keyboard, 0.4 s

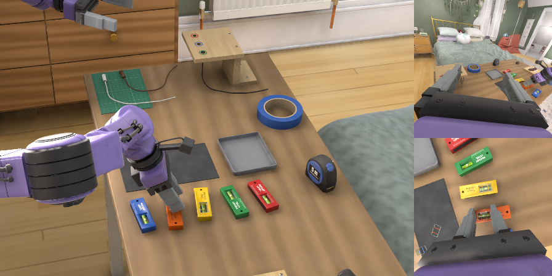R -26 1006 1036, 43 90 5, 13 0 -99, 34. L -172 797 1433, 96 10 -28, -28 5 -96, 94. Camera 1038, 2 63 78, 100 -4 0

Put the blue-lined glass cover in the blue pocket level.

R> a21 r18 w38 q3 z7
